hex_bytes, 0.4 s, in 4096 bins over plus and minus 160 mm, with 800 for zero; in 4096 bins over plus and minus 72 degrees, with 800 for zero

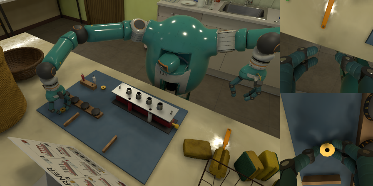R -370 656 589, 1 100 1, 53 -1 85, 20, tips 0 -19 145, 12 18 147, -12 18 147. L 438 493 541, 0 100 0, -96 0 28, 32, tips 0 25 145, 12 -24 147, -12 -24 147. Base. Camera 683, 2 67 74, 100 -2 0

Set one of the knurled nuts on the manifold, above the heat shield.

8018007C2800800800FAA80084A7E48007B27EA8007C07E9800800800800800800BEB800800800800800800800800800800800800
